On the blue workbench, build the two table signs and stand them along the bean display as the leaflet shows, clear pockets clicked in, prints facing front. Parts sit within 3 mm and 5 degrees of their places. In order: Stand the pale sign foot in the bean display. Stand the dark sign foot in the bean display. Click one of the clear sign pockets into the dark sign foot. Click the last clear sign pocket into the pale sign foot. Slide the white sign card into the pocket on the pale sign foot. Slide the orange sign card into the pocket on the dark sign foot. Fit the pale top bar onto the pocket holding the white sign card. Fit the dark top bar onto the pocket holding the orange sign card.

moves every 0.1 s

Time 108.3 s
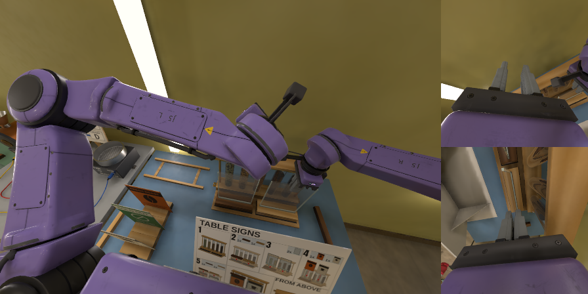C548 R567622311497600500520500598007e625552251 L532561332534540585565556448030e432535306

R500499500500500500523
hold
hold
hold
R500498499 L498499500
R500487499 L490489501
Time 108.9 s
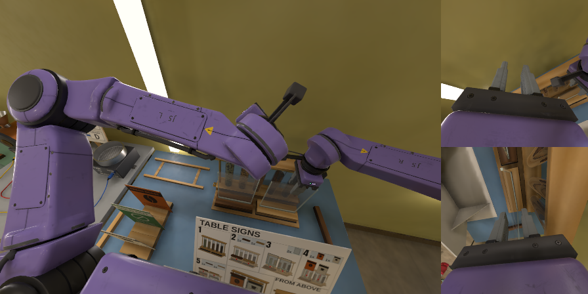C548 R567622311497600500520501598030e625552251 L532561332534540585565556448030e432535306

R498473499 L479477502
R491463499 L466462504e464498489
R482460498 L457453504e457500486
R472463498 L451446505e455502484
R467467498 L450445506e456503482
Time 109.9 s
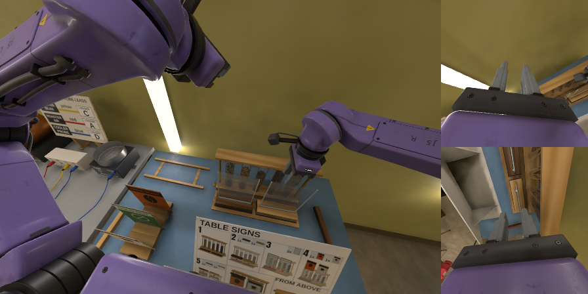C548 R556604310497600500520500598030e620543254 L499524336534540585565556448030e404536295

L451445505
L457452505
L465461504
L478476503
L489487501
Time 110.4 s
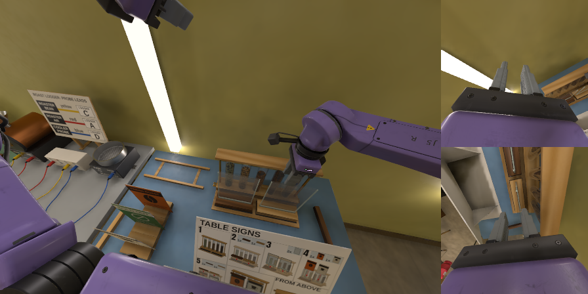C548 R556603310497600500520501598030e620543254 L483506338534540585565556448030e399536289

hold
hold
L500500500
hold
B496500504
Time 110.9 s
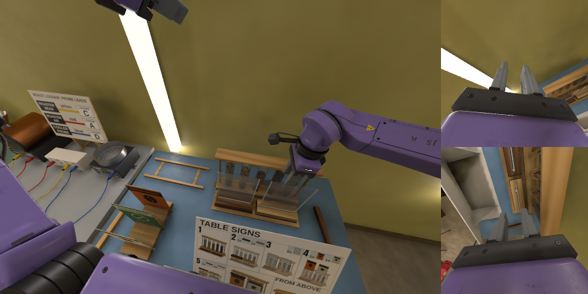C548 R556603310497600500520501598030e620544254 L482505338534540585565556448030e398536289

B483500517
B467499531
L495497493 B457499537
B457499534
R499498496 B467500527
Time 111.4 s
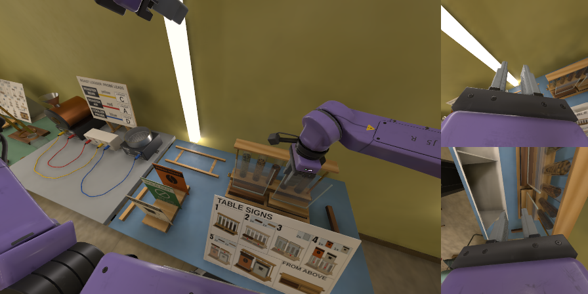C547 R556603311498600501520500598030e622544256 L482505338534540585565556448030e401536294

B483501512
L507504511
hold
hold
R498498497
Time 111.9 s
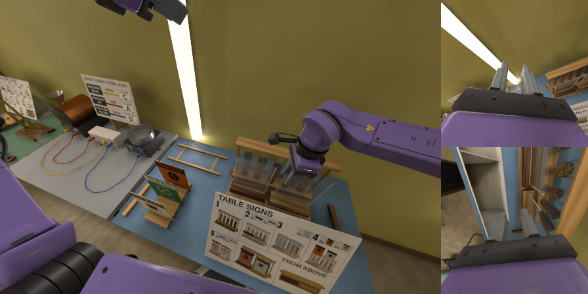C548 R556604310497600500520501598030e619543253 L482506338534541585565556448030e398536288

hold
hold
hold
hold
hold
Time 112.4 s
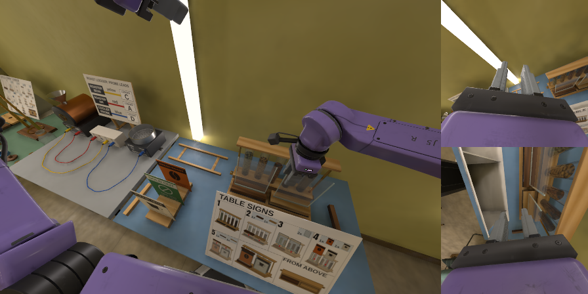C548 R556604310497600500520501598030e619543253 L482505338534540585565556448030e398536288

hold
hold
hold
R486500500501501501500 B500500500
R470500500503503502500
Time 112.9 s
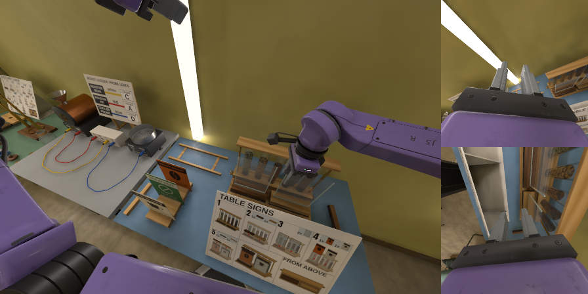C548 R554603310497600501521500598030e619543254 L482505338534540585565556448030e398536289

R450500498505504503500
R437500497507506503500
R429500497507506504500
R427499497508506505500
R426500497507506506500
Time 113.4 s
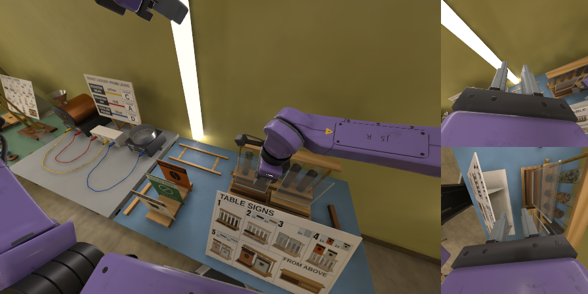C548 R529603310493599510528492596030e609540265 L482505338534540585565556448030e398536289

R426500497507506506500
R425501496506505507500
R425501496506504508500
R425502496505503510500
R425503496504502511500
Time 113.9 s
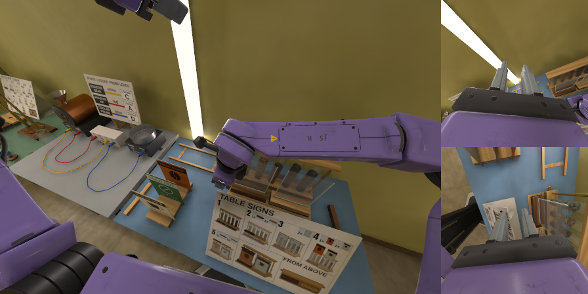C548 R500604308485597518535488593030e591539278 L482505338534540585565556448030e398536289

R424505496503501513500
R424506496502500514500
R423506496502499515500
R424507496501498516500
R424507496501498516500
